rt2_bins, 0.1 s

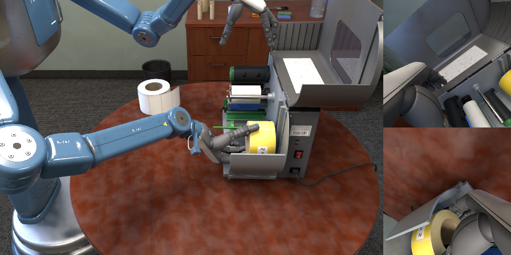R 859 -219 138, 97 25 1, -4 17 -98, 128, tips 21 -6 178, 30 144 178, 5 142 178, -18 138 173, -39 138 151. L 850 35 386, 0 0 -100, -100 0 0, 136, tips 21 15 175, 30 -148 177, 6 -149 178, -18 -150 173, -40 -147 146. Camera 736 -1043 822, -7 80 -60, 100 6 -3

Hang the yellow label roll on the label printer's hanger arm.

0 128 128 128 128 128 128 37 128 126 127 128 128 128 128 129 128 128 129 128 128 129 128 128 128 128 128 128 128 0 128 128 128 128 128 128 128 128 128 128 128 128 128 128 128
